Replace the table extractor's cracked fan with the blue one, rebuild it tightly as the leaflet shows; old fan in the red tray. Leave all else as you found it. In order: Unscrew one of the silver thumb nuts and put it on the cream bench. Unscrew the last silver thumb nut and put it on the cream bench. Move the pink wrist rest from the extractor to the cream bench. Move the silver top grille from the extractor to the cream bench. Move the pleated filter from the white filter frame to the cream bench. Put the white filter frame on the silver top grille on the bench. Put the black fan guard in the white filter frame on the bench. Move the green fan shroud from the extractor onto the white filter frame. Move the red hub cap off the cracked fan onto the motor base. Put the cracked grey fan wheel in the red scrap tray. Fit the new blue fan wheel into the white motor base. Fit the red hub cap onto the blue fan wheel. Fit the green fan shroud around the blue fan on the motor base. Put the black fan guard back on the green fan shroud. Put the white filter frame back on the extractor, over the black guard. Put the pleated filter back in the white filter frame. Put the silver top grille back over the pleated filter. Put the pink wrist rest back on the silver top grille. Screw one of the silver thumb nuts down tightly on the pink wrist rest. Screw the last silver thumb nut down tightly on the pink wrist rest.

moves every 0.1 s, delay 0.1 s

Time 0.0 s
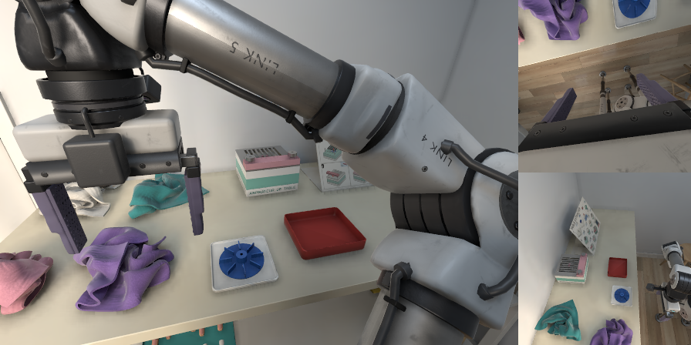C526 R468540300500600500597500523110e546527296 E487526

hold
R500499500
R500496500e500496500
R500492500e500491500
R500487500e500486500
R500483500e500483500
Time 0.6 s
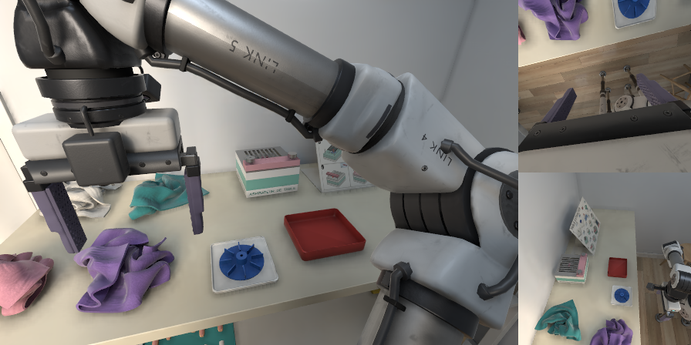C526 R468540300500600500597500523110e546527296 E487526

R500479500e500480500
R500475500e499477500
R500472500e498475500
R500473500e499476500
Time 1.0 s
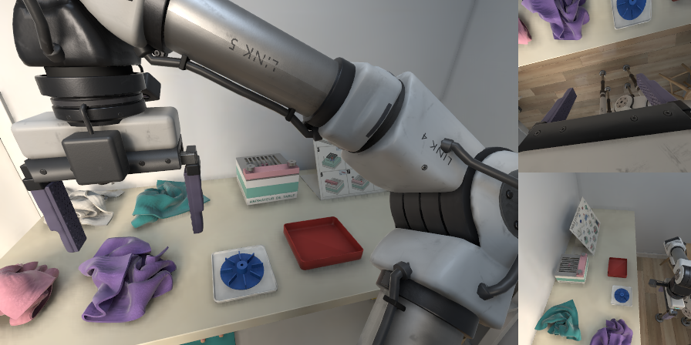C526 R468539300500600500597500523110e546525296 E487526

R500477500e500477500
R500478500e500477500
R500477500e500477500
R500478500e500478500
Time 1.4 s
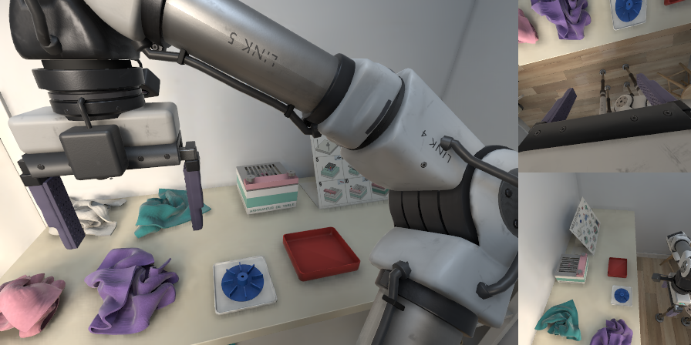C526 R468538300500600500597500523110e546525296 E487526

R500479500e500478500
R500478500e500478500
R500478500e500478500
R500479500e500479500
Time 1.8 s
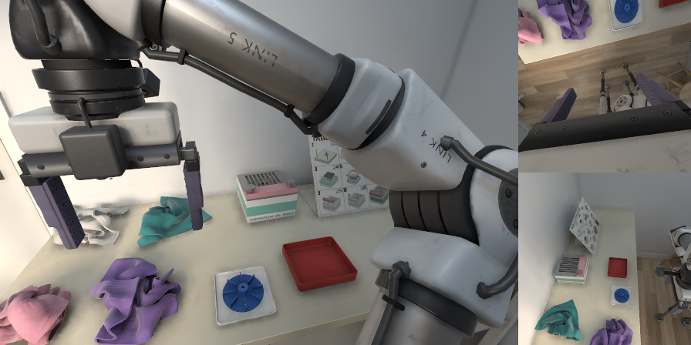C526 R468538300500600500597500523110e546526296 E487526

R500480500e500479500
R500479500e500479500
R500478500e500478500
R500478500e500478500
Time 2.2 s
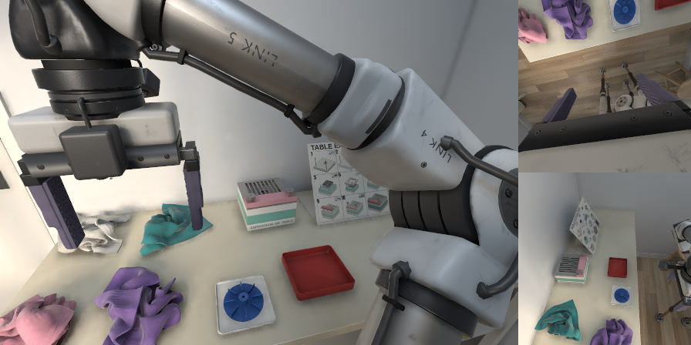C526 R468538300500600500597500523110e546526296 E487526

R500479500e500478500
R500479500e500478500
R500477500e500478500
R500478500e500478500
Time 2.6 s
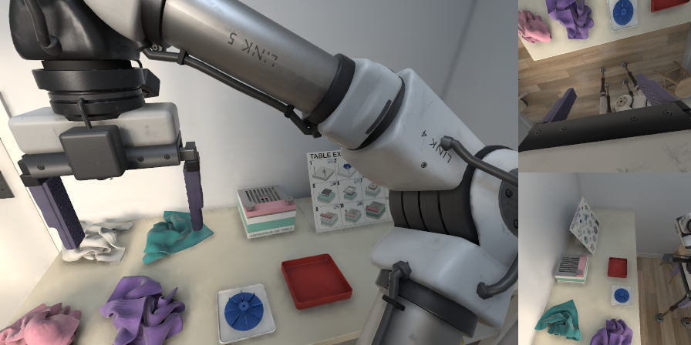C526 R468538300500600500597500523110e546525296 E487526

R500479500e500478500
R500478500e500478500
R500478500e500478500
R500478500e500478500
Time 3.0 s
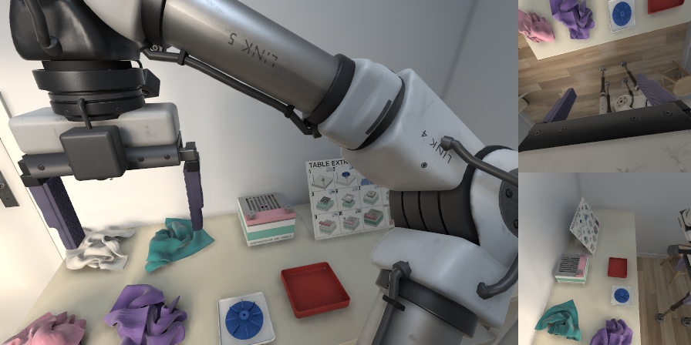C526 R468538300500600500597500523110e546526296 E487526

R500478500e500478500
R500478500e500478500
R500478500e500478500
R500479500e500478500
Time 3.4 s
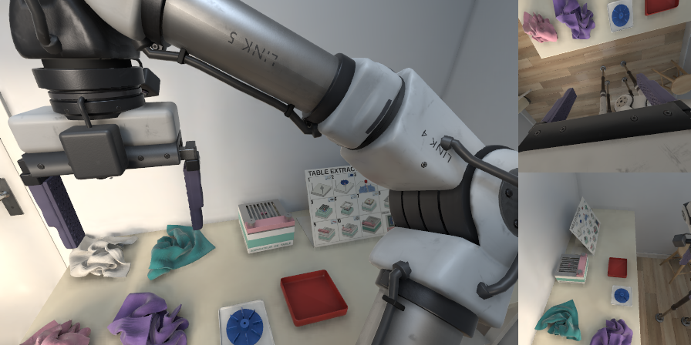C526 R468538300500600500597500523110e546526296 E487526

R500480500e501479500
R500484500e502481501
R500489500e502485501
R500493500e501491500
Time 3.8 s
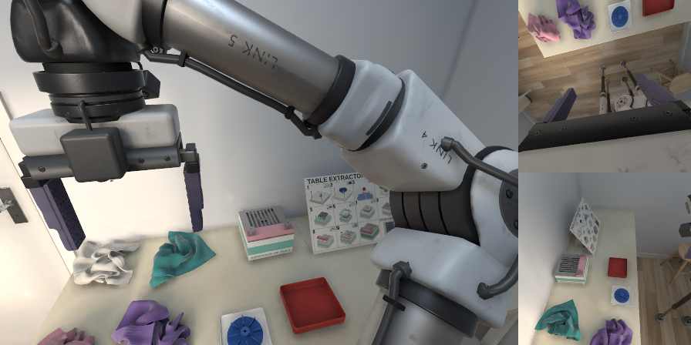C526 R468540300500600500597500523110e546526296 E487526

hold
hold
hold
hold
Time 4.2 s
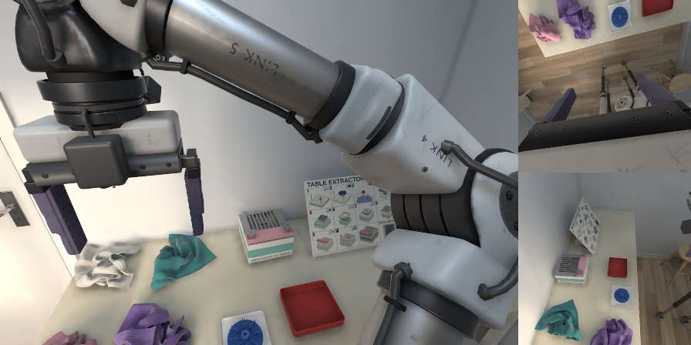C526 R468540300500600500597500523110e547527296 E487526

hold
B502496500
B505491500
B508485500
B510479500
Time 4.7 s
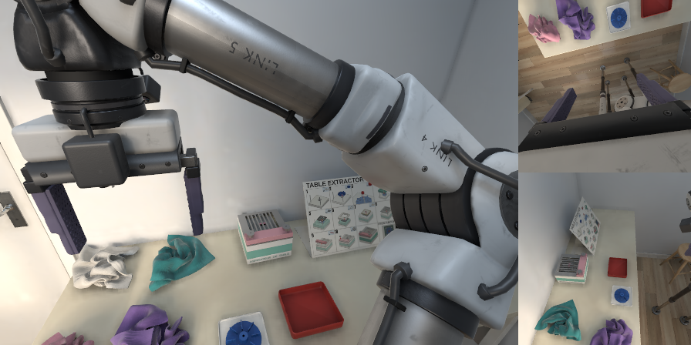C526 R468540300500600501597500523110e547527296 E487526

B513474500
B516469500
B518465500
B519461500
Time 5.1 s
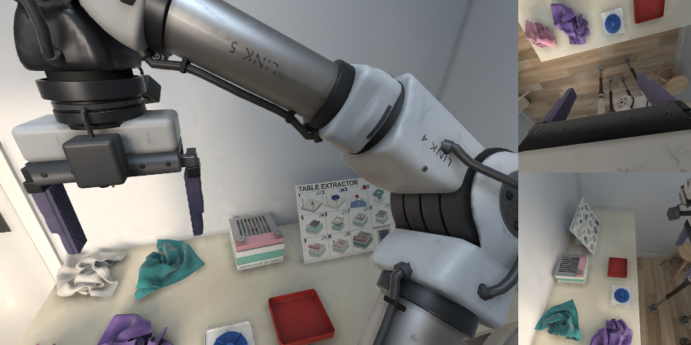C526 R468540300500600501597500523110e547527296 E487526

B521459500
B522457500
B523456500
B523455500
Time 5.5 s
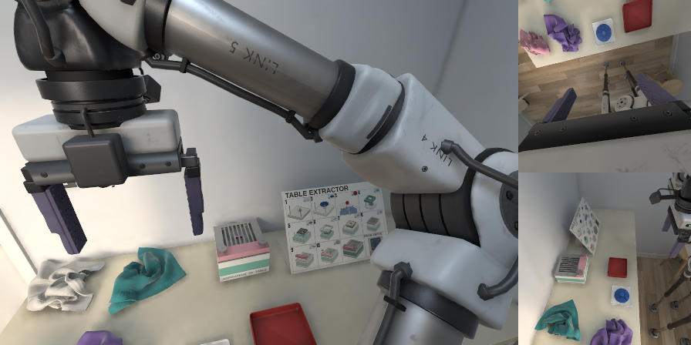C526 R468540300500600500597500523110e545527295 E487526

B522455500
B522456500
R500500500 B521459500
B520462500
